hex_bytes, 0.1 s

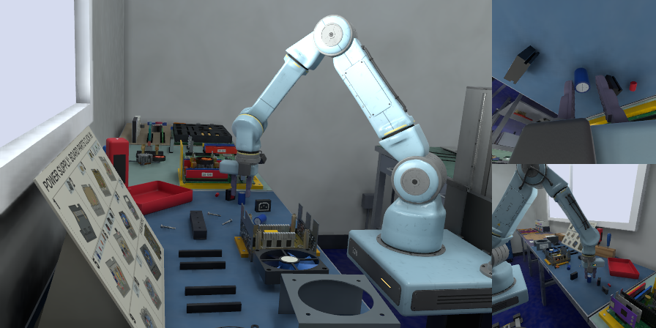R 21 375 1339, 0 100 0, -97 0 24, 30. Base. Camera 411, 1 21 98, 100 -6 0

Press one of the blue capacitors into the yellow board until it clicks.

800800800800800800FFC800800800
